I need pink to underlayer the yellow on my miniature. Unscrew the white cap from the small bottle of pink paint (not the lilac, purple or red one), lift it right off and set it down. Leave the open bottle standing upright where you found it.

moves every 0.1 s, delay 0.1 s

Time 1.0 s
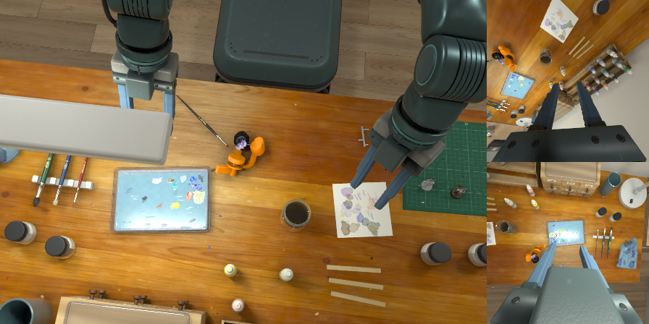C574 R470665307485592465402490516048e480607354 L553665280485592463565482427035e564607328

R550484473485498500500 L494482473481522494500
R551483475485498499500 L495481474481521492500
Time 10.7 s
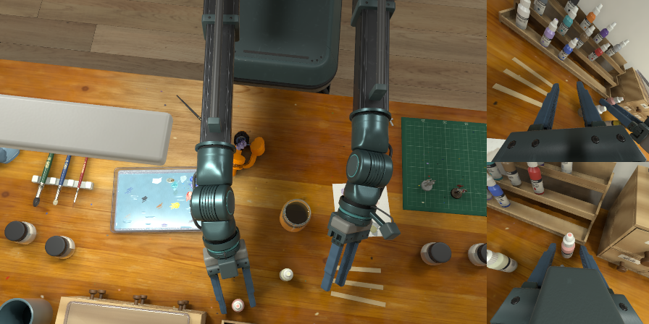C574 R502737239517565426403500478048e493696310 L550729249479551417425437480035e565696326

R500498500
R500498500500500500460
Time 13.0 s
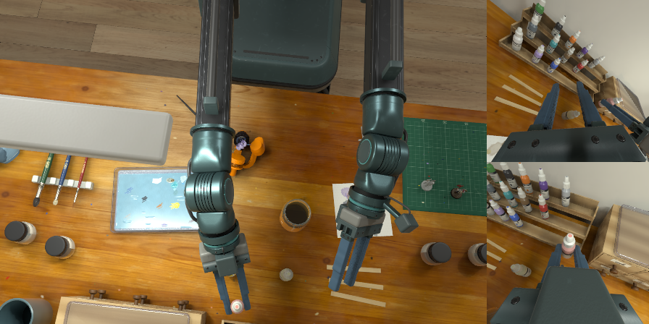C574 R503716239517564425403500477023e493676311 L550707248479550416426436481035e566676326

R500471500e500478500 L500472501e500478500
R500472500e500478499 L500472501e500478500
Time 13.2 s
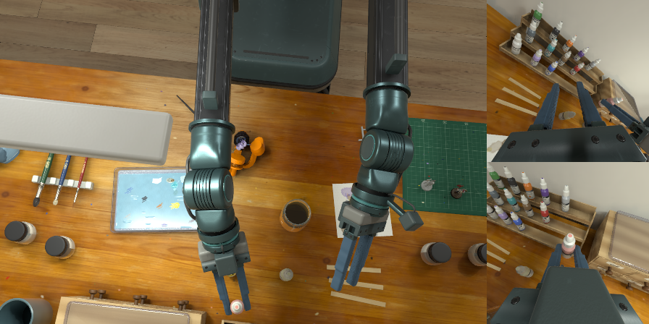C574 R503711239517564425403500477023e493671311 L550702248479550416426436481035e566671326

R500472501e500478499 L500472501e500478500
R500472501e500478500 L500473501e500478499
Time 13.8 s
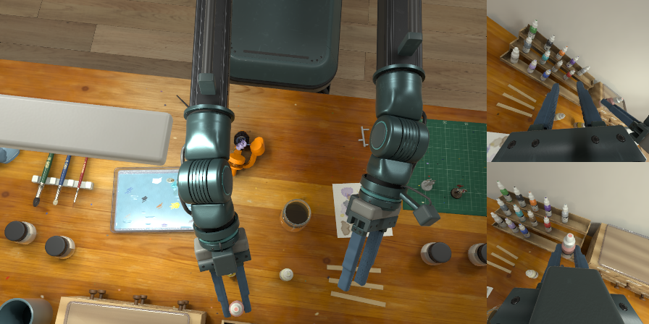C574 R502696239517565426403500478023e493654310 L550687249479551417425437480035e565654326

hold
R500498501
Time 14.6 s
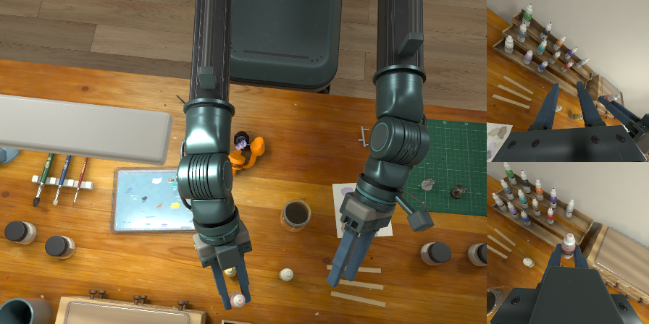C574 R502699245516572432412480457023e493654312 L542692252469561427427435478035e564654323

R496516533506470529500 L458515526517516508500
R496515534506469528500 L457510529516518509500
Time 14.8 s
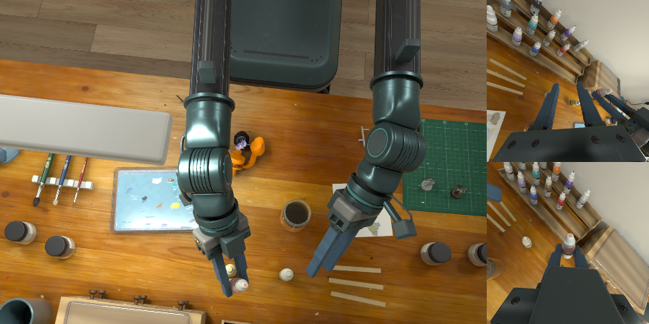C574 R501702250515576437424468443023e493654314 L536695256460566436428435478035e563654322

R495514534507468526500 L458504531515519510500
R495513533507468524500 L460500531514520510500
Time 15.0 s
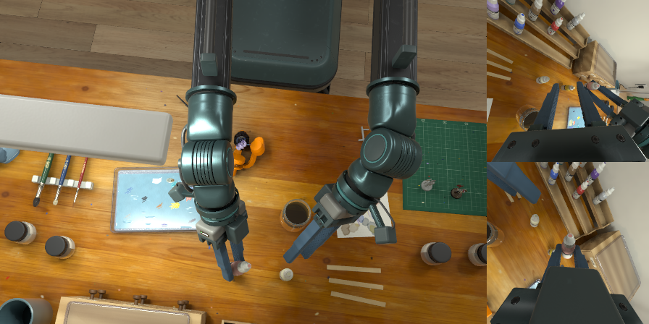C574 R501706257513582444447458426023e493654316 L527698262448569450429432479035e562654320

R498509529506471519500 L466497527510518507500
R502506523505477512500 L474497521506514504500
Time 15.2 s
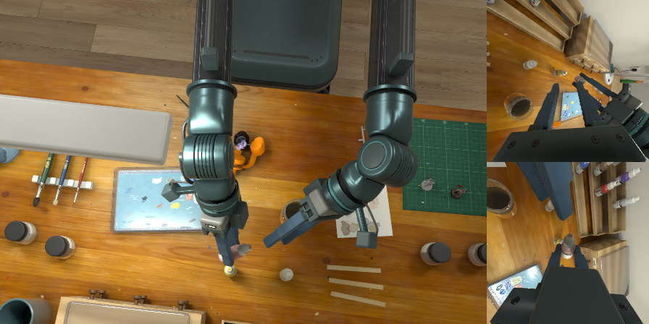C574 R500709264511587452473456414023e494654319 L518698268438570465431430483035e560654317

R507501513502485504500 L485500512502508499500
R511497504500493498500 L494503502499503496500
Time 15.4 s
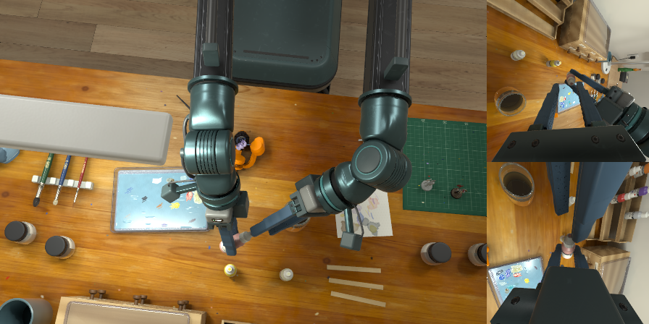C574 R500710268511589456490457410023e494654320 L513698272434570472431429486035e558654315

R509496501500498496500 L499502499
hold
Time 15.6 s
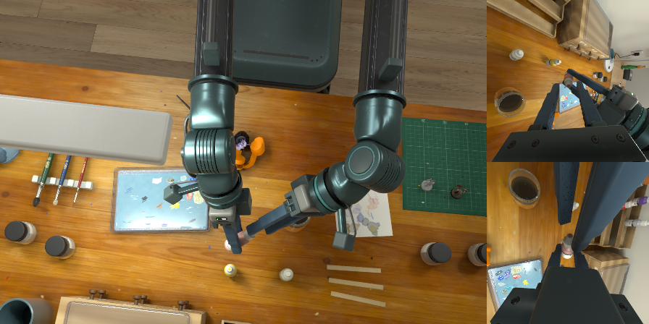C574 R503710268515589457492457410023e494654321 L513699272436572473428431488035e556654315

hold
hold
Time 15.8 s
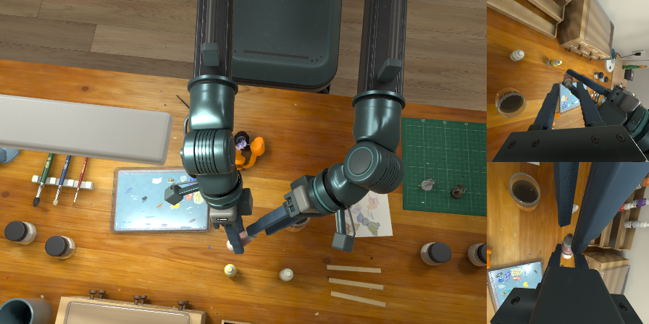C574 R503710268516589457491458410023e494654321 L513699272436572473428431488035e556654314

R503497501499499499500 L500500501499500498495
R506497501499499498500 L500502501498500497500
R507496501500499497500 L500502501498500496500
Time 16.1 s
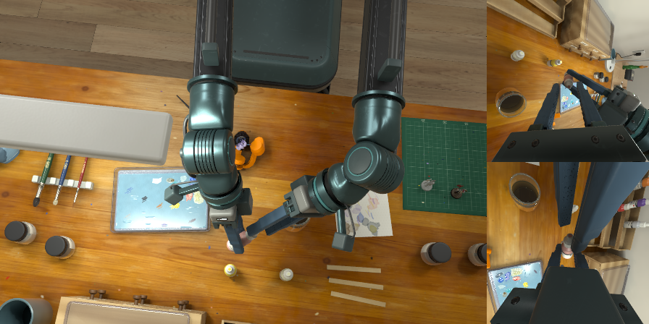C574 R504710268517588457492457410023e494654321 L513700272437572472428432488035e556654315

R508496501500498497500 L501502499499500496500
R506496501500498497500 L501501499499500497500
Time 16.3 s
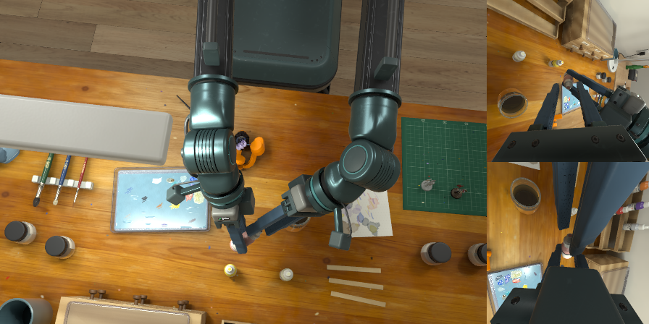C574 R505709268519588457491457410023e494654321 L513700272439574471426434489035e554654315

R505496501 L501500499499500498500
hold
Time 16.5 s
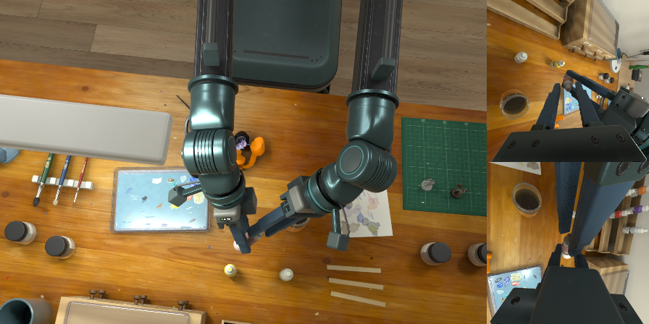C574 R507709268522588457492458410023e494654321 L513701271441575471424436490030e554654315

hold
R500497500500500499500
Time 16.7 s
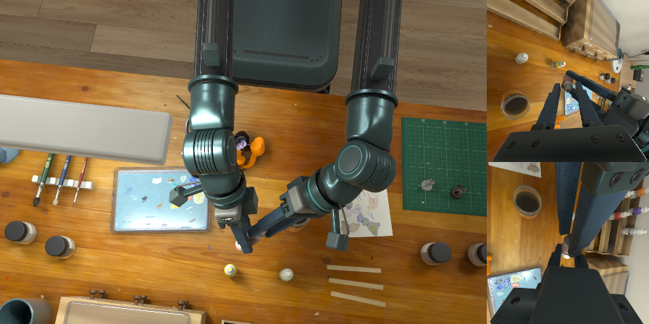C574 R507709268522587457492458410023e494654321 L513702271441575470424436490030e553654315

hold
R500497501
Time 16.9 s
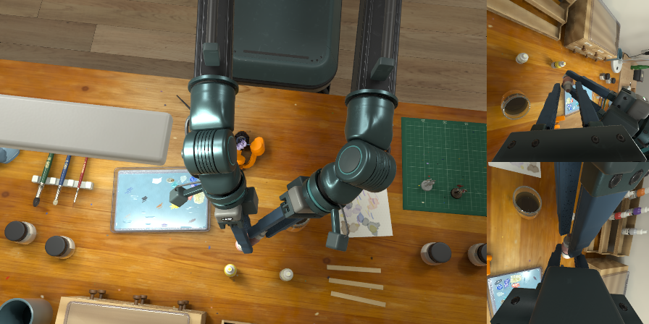C574 R507709268523587457491458410023e494654320 L513702271441575470423436490030e553654315

hold
hold
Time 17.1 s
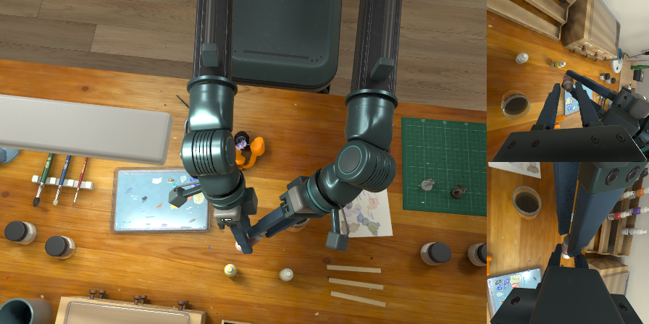C574 R507709268523587457491458410023e494654320 L513702271441575470423436490030e553654315

L500498501500500499470
hold
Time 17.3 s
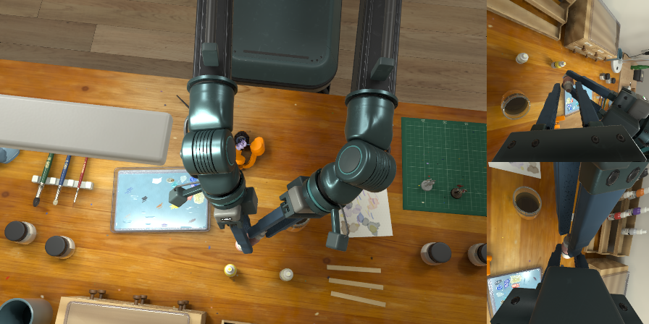C574 R507709268523587457491458410023e494654320 L513702271441575470423436490030e553654315

hold
hold
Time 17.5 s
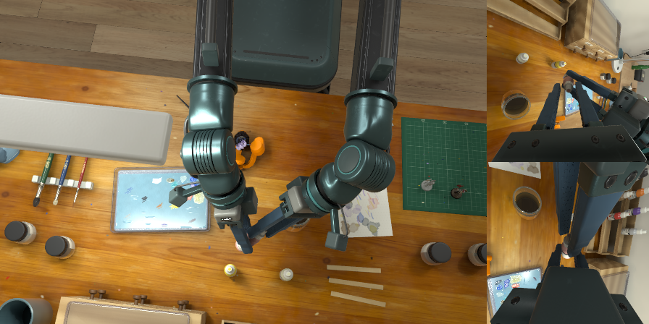C574 R507709268523587457491458410023e494654321 L513702271442576470423437490030e553654315

hold
hold
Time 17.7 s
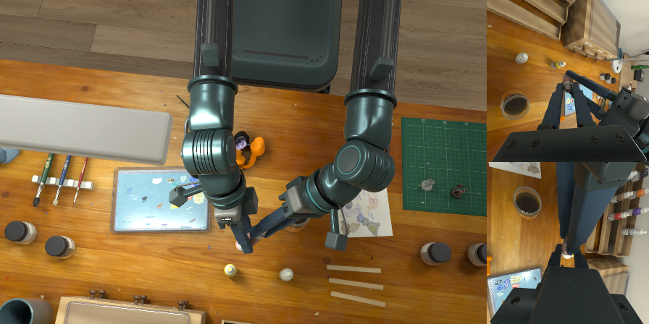C574 R508709268523587457491458410023e494654320 L513702271441575470423437490019e553654315

hold
hold
L501498501508490504500
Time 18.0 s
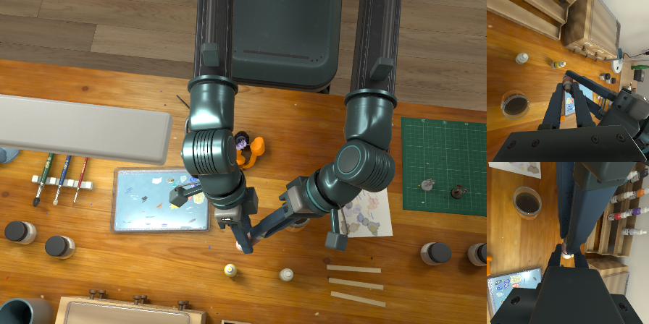C574 R508709268523587457491458410023e494654320 L513702271441575470423437490018e553654315

L501498501522472511500
L501498501532459516500
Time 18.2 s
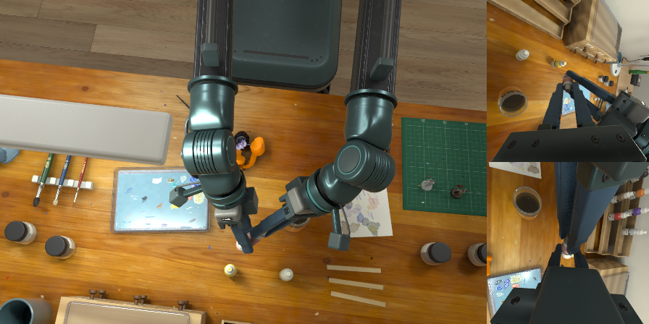C574 R508709268523587457492458410023e494654320 L513702271441575471428435476018e553654315

L501498501534455517500
L501498502536454518500
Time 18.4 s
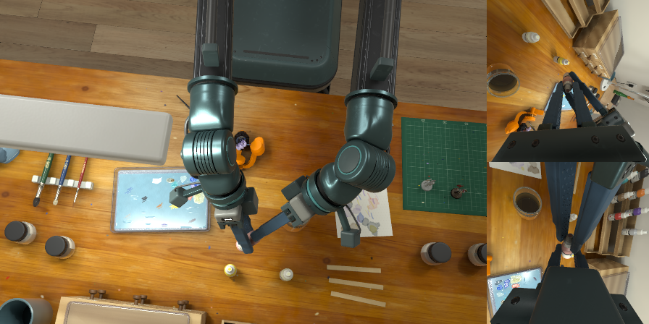C574 R508709268523587457491458410023e494654320 L513702271441575470450437440018e553654315

R499497501499500501500 L501498502536454518500
L501498501536455517500
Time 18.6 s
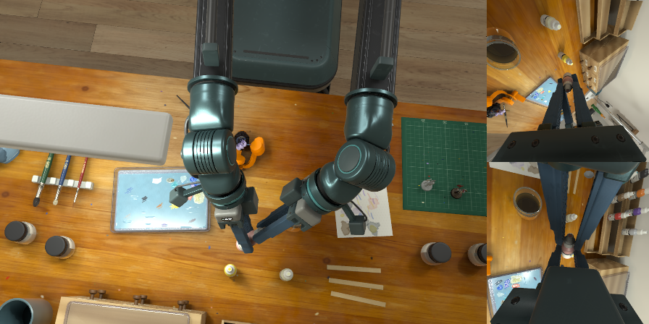C574 R508709268523587457492458410023e494654320 L513701271441575470483452414018e553654315

L501498502536455517500
R499497500500500500500 L501498502536455517500
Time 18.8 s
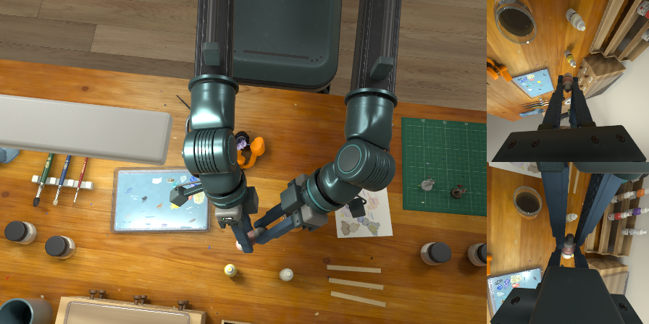C574 R508709268522587457492457410023e494654321 L513701271441575470518476405018e553654315

L501498502536455518500
L501498502536455518500
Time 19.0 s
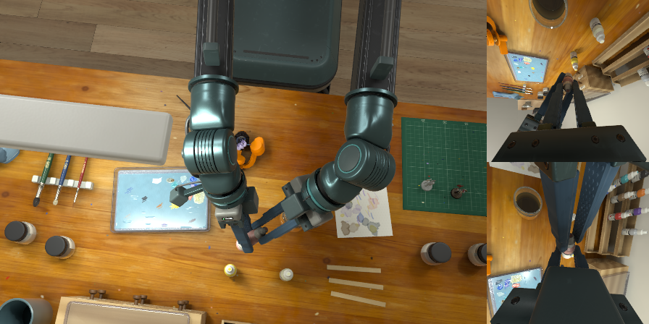C574 R508709269523587457492458410023e494654321 L513701271441575470551505414018e553654315

L501498502536455518500
L501498502537455518500
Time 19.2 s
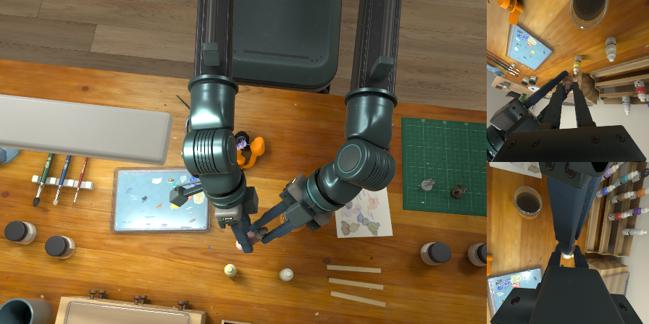C574 R508709269523587457492458410023e494654321 L513701271441575469577539449018e553654315

L500498502536456518500
L500498502536455518500
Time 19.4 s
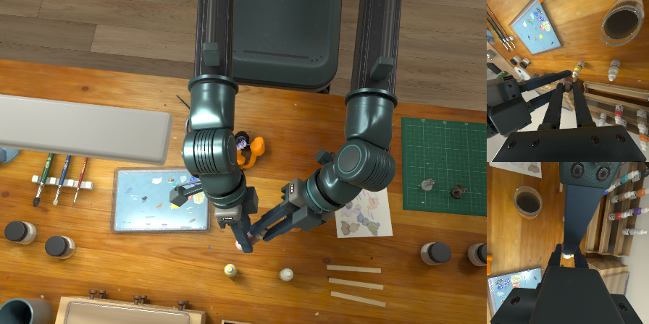C574 R507709269522587457492458410023e494654321 L513701271441575470581554478018e553654315

R499497500 L500498503536455518500
L500498503536455518500
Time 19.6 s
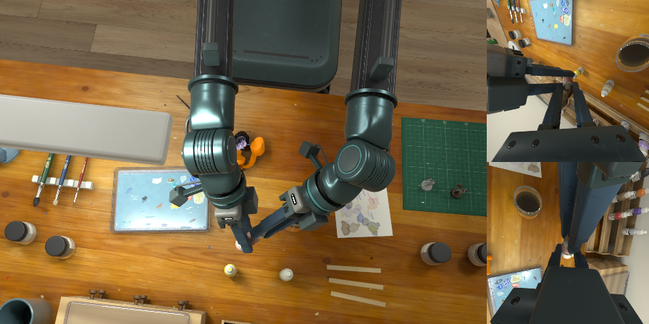C574 R507709268522587457492458410023e494654321 L513701271442575470573565520018e553654315

L500497502536455518500
L500497502536455518500
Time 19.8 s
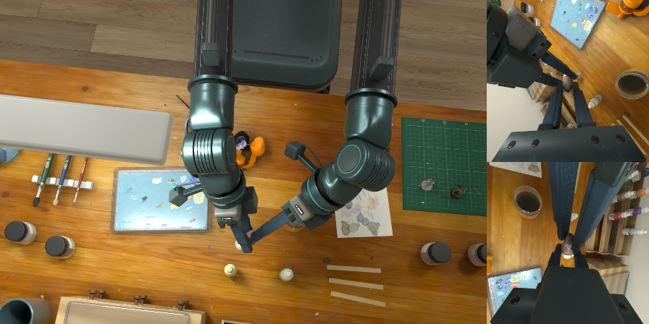C574 R507709269522587457492458410023e494654321 L513702271442575470551563558018e553654315

L500497502536454518500
L500497502536455518500
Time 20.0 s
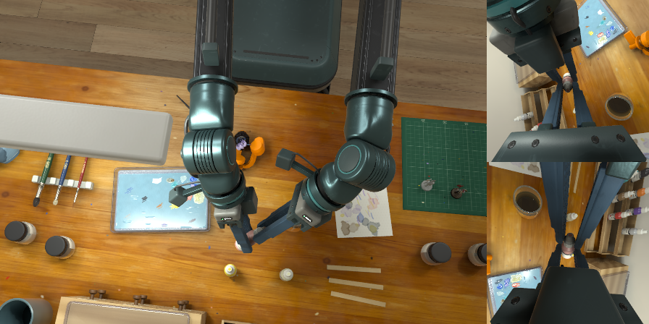C574 R507709268522587457492458410023e494654321 L513702271442575470518548586018e553654315

L500497502536455518500
L500497502536455518500
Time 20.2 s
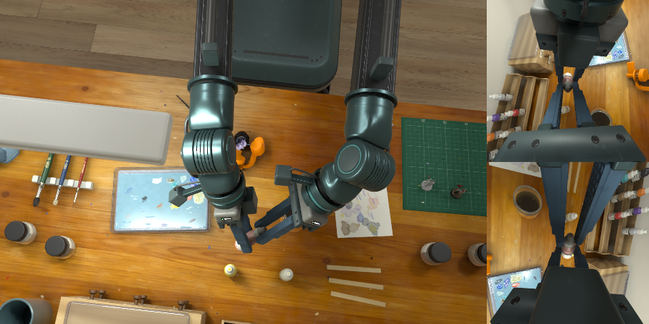C574 R507709268522587457492458410023e494654321 L513702271441575470483524595018e553654315

L500497502535455518500
L500497502536455518500
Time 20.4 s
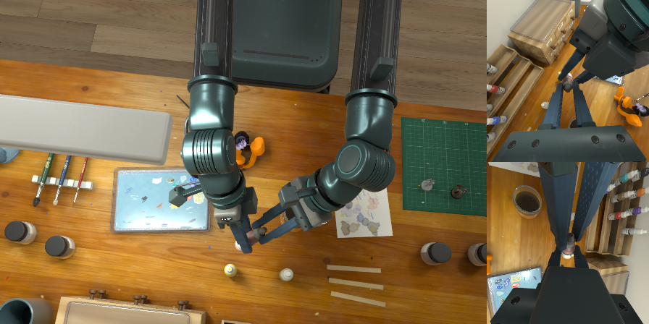C574 R507709268522587457492458410023e494654321 L513702271441575470450496587018e553654315

L500497501536455518500
L500497501528465514500
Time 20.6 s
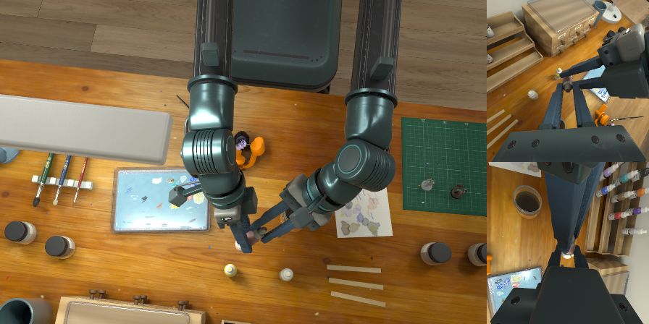C574 R507709268522587457492458410023e494654321 L513701271441575470428468561018e553654315

L501497501514482507500
hold
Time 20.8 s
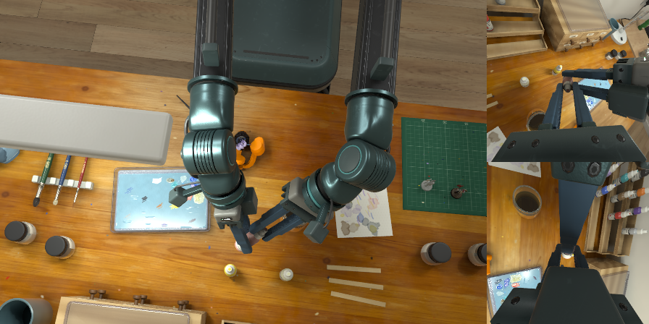C574 R507709268522587457492458410023e494654320 L513701271441575470420452536018e553654315

hold
L500497501500500500510
L500497501500500500509
R499497501
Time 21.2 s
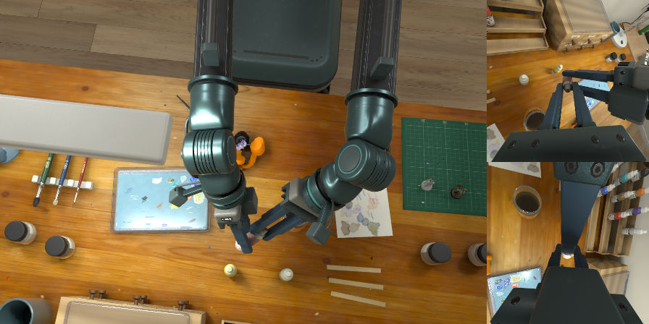C574 R507709268522587457492458410023e494654321 L513701271441575470420451535018e553654315

hold
hold
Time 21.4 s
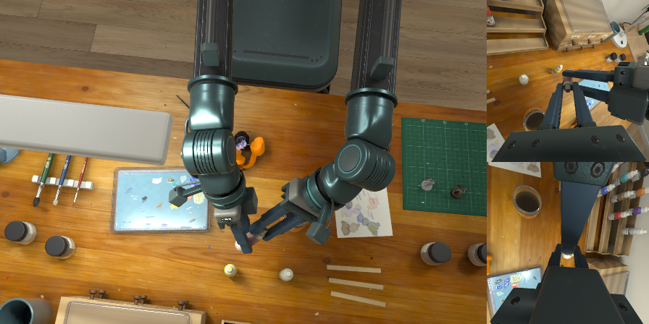C574 R507709268522587457492458410023e494654321 L513701271441575470420451535025e553654315

hold
L500498501497503499500
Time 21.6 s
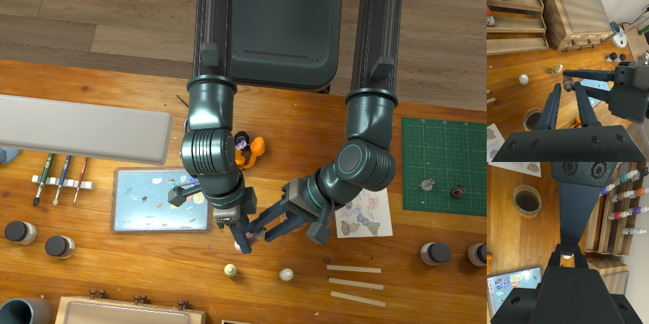C574 R507709268523587457492457410023e494654321 L513701271441575470420451535027e553654315

L500498501485519493500
L500498501473535486500
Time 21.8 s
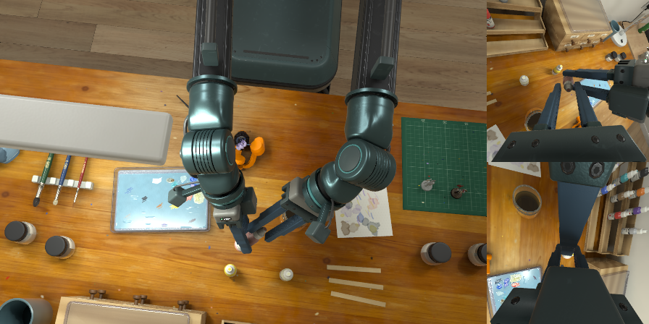C574 R507709268523587457492457410023e494654321 L513701271441575470423458548027e553654315

L500498501466543483500
L500497501465545483500
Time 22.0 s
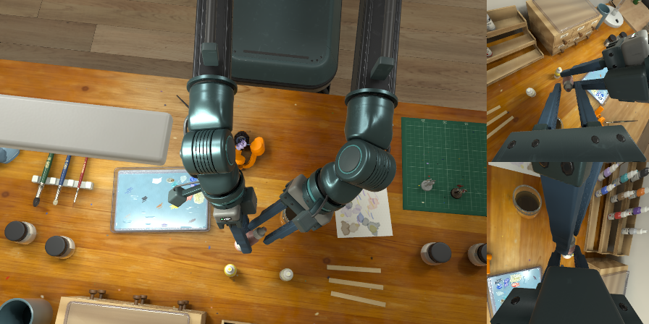C574 R507709268523587457492457410023e494654321 L513702271441575470433476570027e553654315

L500497501465545483500
L501497501465545482500
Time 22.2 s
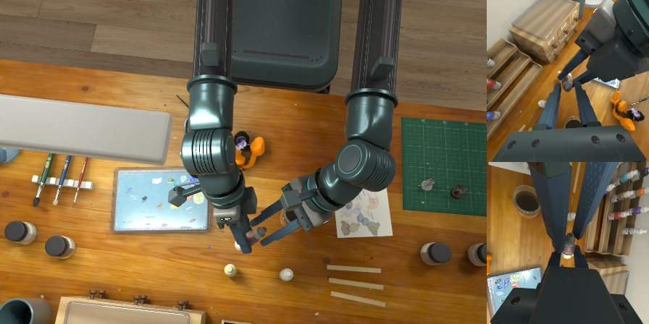C574 R507709268523587457492457410023e494654321 L513701271441575471459504591027e553654315

L500497501464545482500
L500497501464545482500
